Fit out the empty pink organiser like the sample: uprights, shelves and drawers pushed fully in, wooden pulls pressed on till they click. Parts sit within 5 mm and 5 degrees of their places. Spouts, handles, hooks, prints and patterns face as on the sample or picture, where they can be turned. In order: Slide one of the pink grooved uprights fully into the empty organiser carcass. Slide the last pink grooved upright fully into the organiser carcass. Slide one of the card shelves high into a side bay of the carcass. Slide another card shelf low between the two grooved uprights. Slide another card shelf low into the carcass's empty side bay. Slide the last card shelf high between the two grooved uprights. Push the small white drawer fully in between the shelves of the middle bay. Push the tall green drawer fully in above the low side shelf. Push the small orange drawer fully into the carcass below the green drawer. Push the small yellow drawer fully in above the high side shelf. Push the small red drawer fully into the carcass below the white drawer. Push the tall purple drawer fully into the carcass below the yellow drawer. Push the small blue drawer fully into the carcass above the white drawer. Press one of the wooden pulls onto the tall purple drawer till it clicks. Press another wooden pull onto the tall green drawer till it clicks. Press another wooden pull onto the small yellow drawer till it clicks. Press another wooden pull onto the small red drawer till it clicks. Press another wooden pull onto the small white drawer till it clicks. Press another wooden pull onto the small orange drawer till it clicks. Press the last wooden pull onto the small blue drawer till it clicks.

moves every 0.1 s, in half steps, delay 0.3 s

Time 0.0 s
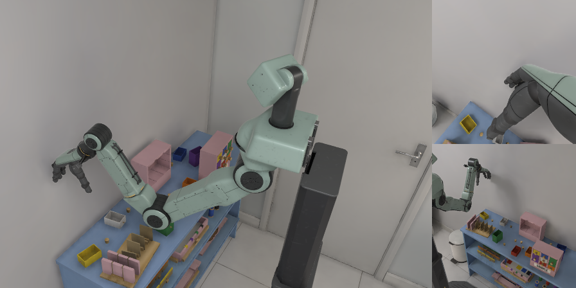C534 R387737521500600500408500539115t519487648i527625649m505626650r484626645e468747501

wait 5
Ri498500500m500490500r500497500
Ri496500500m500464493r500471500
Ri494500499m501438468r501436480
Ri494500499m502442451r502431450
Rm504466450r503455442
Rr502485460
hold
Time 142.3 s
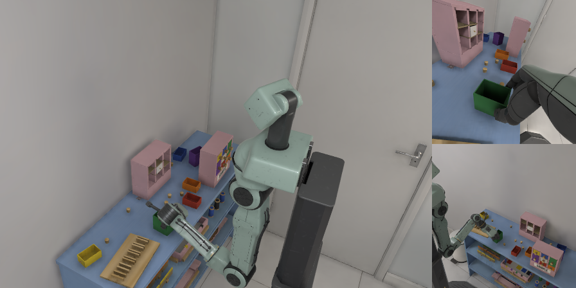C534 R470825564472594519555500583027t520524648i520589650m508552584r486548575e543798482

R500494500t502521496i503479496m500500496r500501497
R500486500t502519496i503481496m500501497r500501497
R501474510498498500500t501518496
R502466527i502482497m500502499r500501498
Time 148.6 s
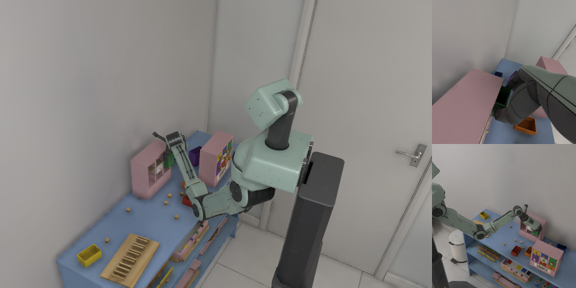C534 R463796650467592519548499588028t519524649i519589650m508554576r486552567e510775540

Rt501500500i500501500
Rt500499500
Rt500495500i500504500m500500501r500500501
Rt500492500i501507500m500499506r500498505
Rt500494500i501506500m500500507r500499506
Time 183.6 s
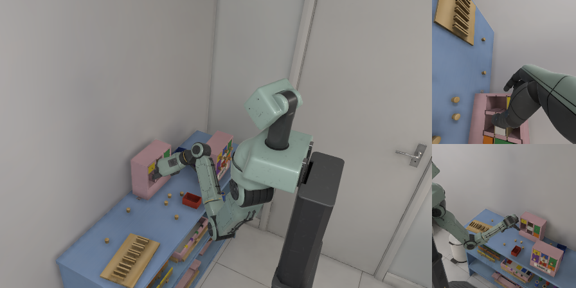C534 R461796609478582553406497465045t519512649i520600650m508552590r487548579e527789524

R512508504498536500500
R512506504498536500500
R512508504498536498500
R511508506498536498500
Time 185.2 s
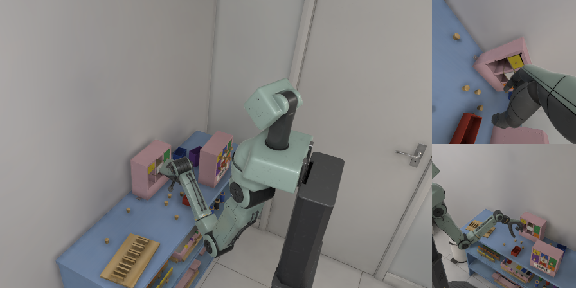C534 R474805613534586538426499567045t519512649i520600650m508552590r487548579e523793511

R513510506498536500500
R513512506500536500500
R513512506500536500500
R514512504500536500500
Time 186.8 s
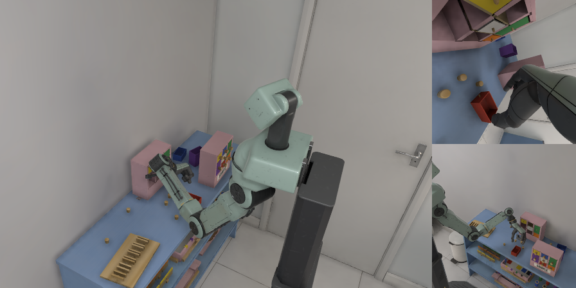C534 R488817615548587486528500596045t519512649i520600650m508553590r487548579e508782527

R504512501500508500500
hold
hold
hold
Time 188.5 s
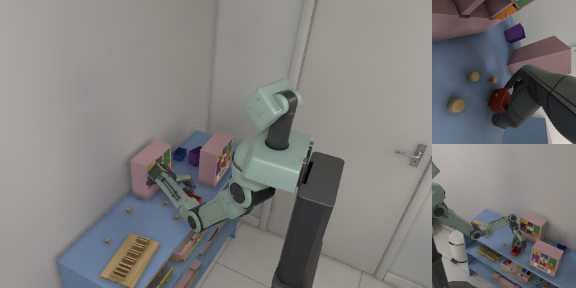C534 R489834615545587479541500591045t519512649i520600650m508552590r487548579e506780530

Rt500504500i500496500
Rt500507500i500493500
Rt500510500i500490500
Rt500511500i500495500
Rt500504500i500495500
Rt500498500i500499500
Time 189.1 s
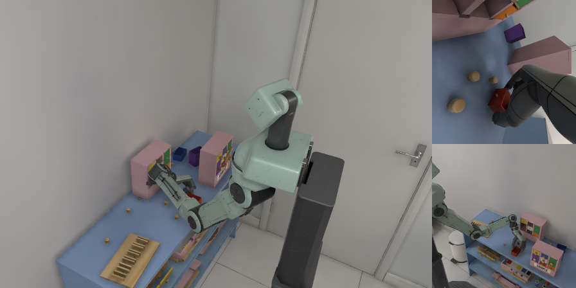C534 R489834615545587479541500591035t519518649i520593650m508552590r487548579e506780530

Rt501505499i501490499m500500498r500500499
Rt501516497i502483497m500500496r500500496
Rt502523495i503478495
Rm500500496r500500496
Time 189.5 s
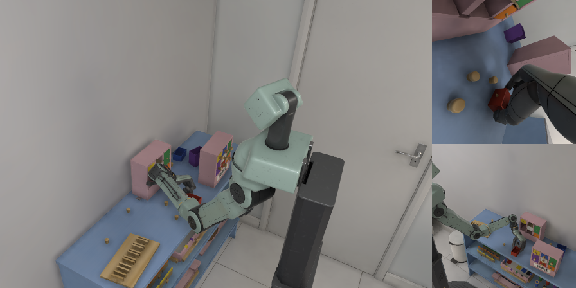C534 R489834615545587479541500591031t520521649i520590650m508552589r487548579e506780530

Rt501523495i503478495m500500496r500500497
Rm500500496r500500497
Rm500500496r500501497
Rm500500496r500501497
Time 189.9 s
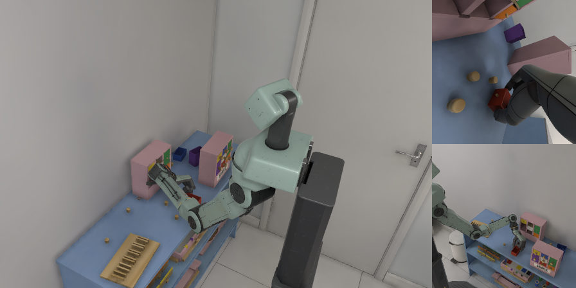C534 R489834615545587479541500591028t520523648i520588650m508553584r487548574e506780530

hold
R500496500m500500497r500501497
R500490500
R500478500500494500500m500501498r500501498
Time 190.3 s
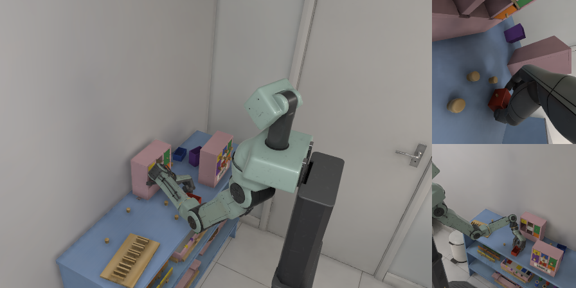C534 R489834615545587479541500591028t519523648i520588650m508553579r487549571e506780530

R500466500500486500500
R498466502498478502500m500501499r500502499
R493472503496470501500
R493480505496466501500
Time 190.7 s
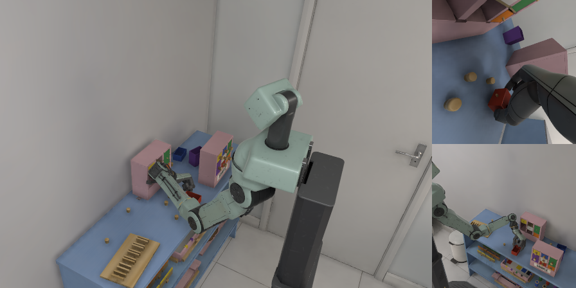C534 R489830615546587482536500593028t519523648i520588650m508553576r486550568e507782528

R493484505496464501500
R493486505496464501500
R493488505495464503500
R493492505495464503500
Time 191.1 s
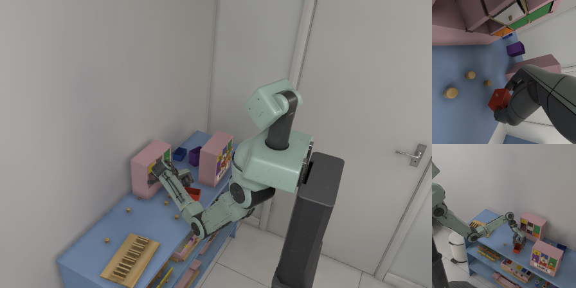C534 R488825617549587491512504599028t519523648i520588650m508554576r486552568e511785524

R493492505496464501500
R493492503498464502500
R493492503497464504500
R493492503497464504500
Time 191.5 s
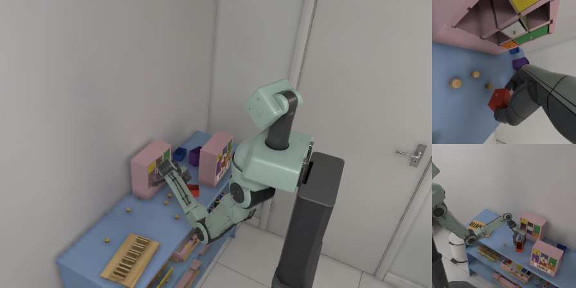C534 R486823619548587501484507598028t519523648i520588650m508554576r486552568e515788521

R493494505498464502500
R493494505498464502500
R493494503498464502500
R493494503498464502500
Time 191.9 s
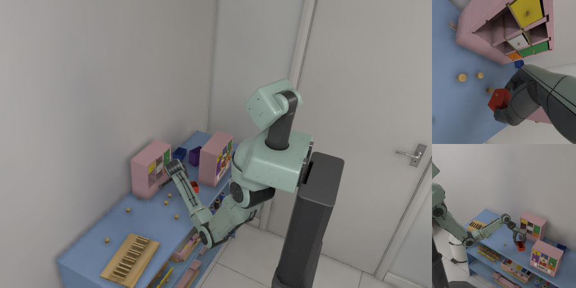C534 R485821620545588513457509590028t519523648i520588650m508554576r486552568e520790518

R493494503498464502500
R495496503497464504500t503522496
R493496503497464504500
R495496503498464502500
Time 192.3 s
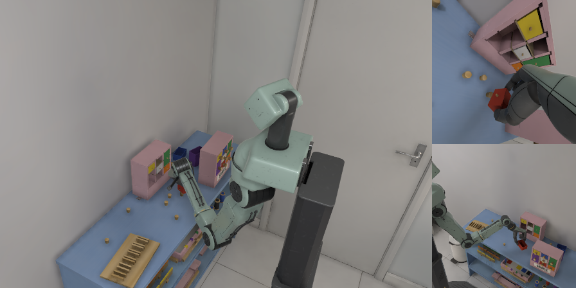C534 R483820621539589523434510574028t519523648i520588650m508554576r486552568e523791517

R495496503500464502500
R493496503500464502500
R493496503498464502500t501521496i502479496
R495496503497464504500
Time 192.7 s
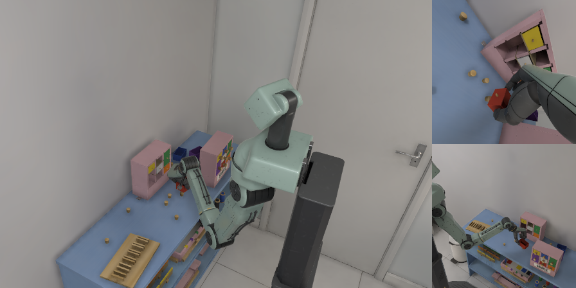C534 R481819622530590532415509553028t520523649i520588650m508554576r486552568e526791518

R497498506499464504500t501520496i502480496
R495498503500462502500t501518496i503481496
R496498501500462502500t501517497i503483497
R495498503499464504500t500516497i502484497
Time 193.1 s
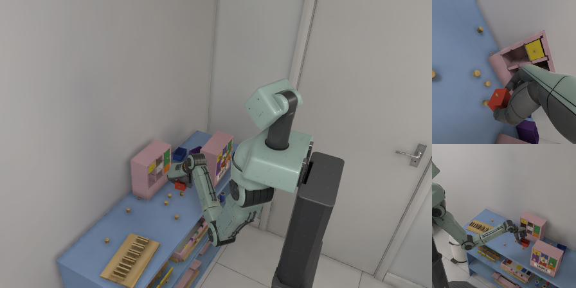C534 R479818624518591538404508527028t520523649i519588650m508554576r486552568e527790522

R495498503499464504500t501515498
R495498503499464504500
R495498505502464502500i502485497
R497498504502464502500
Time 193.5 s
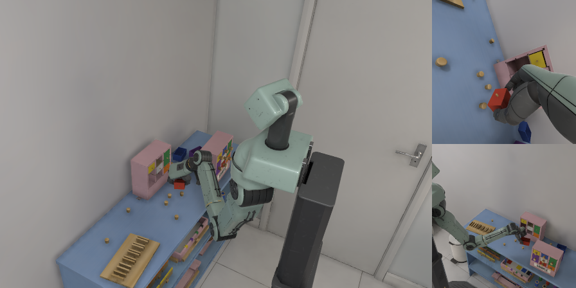C534 R478818624504591542400506498029t520523649i519588650m508554576r486552568e529788527

R497498504499464504500
R495500503499464504500t500514497i502486497
R495498505502464502500
R495498503502464502500t500515497
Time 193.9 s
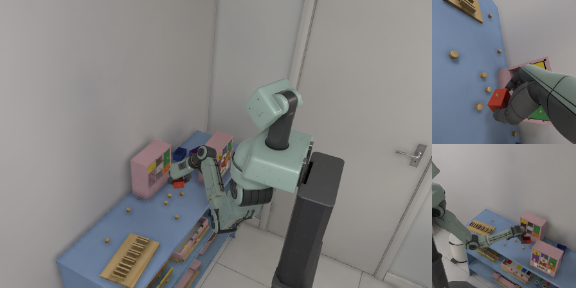C534 R476817625488590542406503467029t520523649i519588650m508554576r486552568e529784534

R495498503501464504500t500518497i502484497
R495498503501464504500t501520496i503481496
R495498505501464504500t501521496i503480496
R493500505502464502500
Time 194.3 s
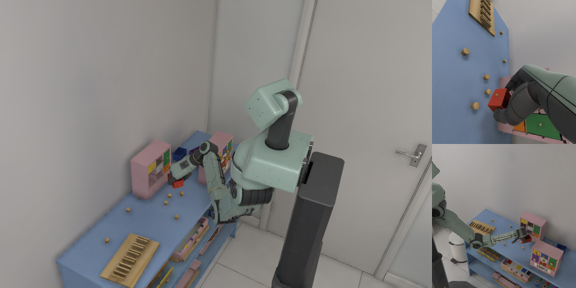C534 R474817626476589539416502445029t519523648i519588650m508554576r486552568e529779542

R491498505502464502500i503481496
R489498506502466502500
R487498508502466502500
R487498508502472502500t501519496
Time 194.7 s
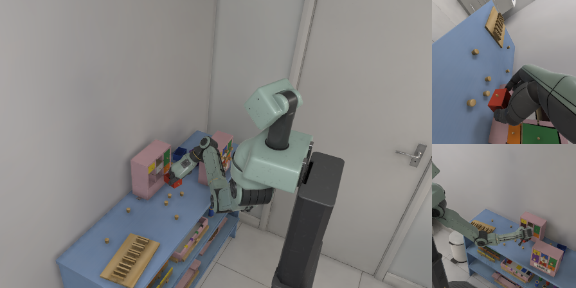C534 R472817627464588532435501424029t519523648i520588650m508554576r486552568e527771551

R487498508500482502500
R489500505500490502500
R493498503500496500500
hold
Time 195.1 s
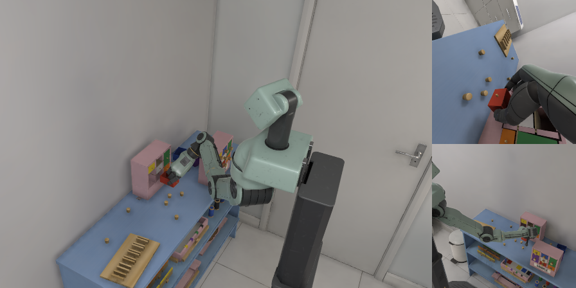C534 R469817628456587524452500412029t519523648i520588650m508554576r486552568e524762560

hold
Rt502520496
hold
hold
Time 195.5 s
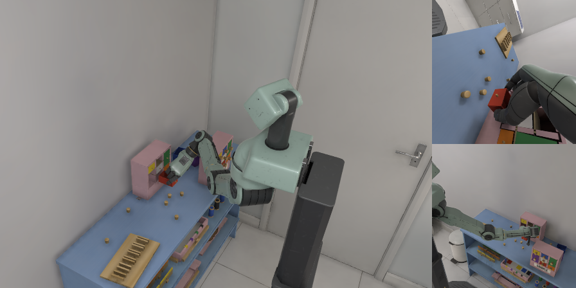C534 R468817629456587523454500411029t519523648i520588650m508554576r486552568e523760561

R498500500
R496500501
R491498505500502502500
R489498505
R489500505
R491500505
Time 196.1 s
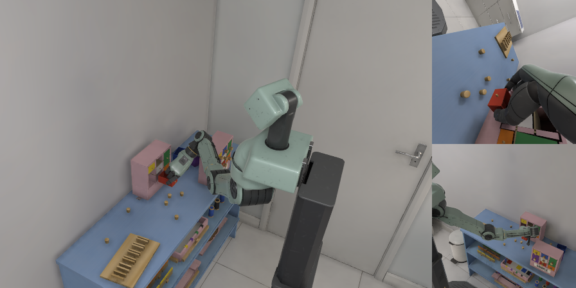C534 R467817629455586523453500412029t519523648i520588650m508554576r486552568e523759562

R491500505
R491500505
R489498506
R489498505
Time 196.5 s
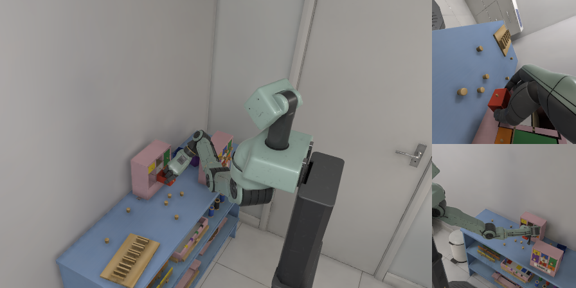C534 R465817630455586523453499412029t519523648i520588650m508554576r486552568e522757563

R491500505
R491500505
R489498505
R489500505
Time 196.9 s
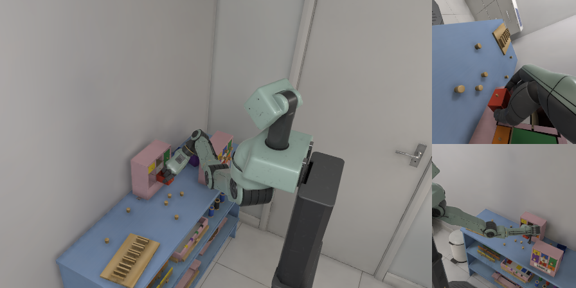C534 R463817631455586523453499412029t519523648i520588650m508554576r486552568e521754565

R489500505
R491498505
R491498505
R491500505
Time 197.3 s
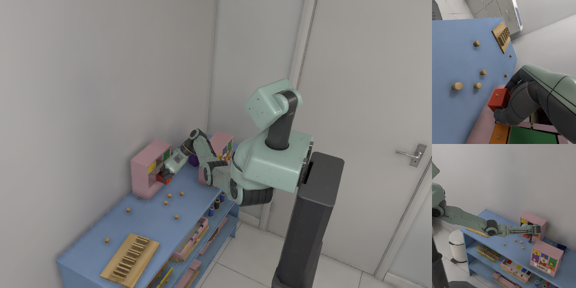C534 R460817632455586523453499412029t519523648i520588650m508554576r486552568e519751567

R489500505
R491498505
R495498503
hold
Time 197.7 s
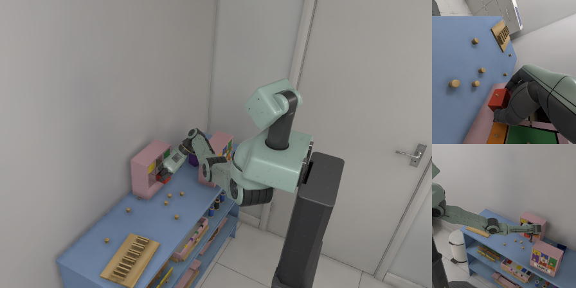C534 R458817634455586523453499412029t519523648i520588650m508554576r486552568e518747569

hold
Rt503519497i502482496
Rt501509499i501491499
Rt499500500i501500500
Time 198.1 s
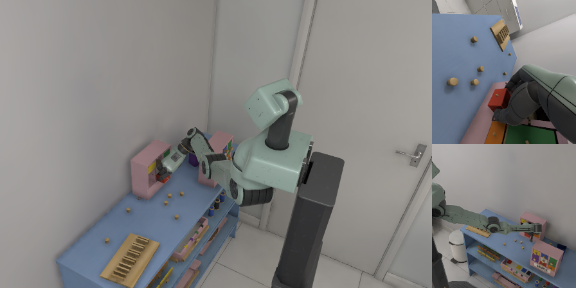C534 R458816634455586523453499412029t519523648i520588650m508554576r486552568e517746569

Rt499500500i500501500
Rt499500500
Rt500499500i499500500
Ri500501500
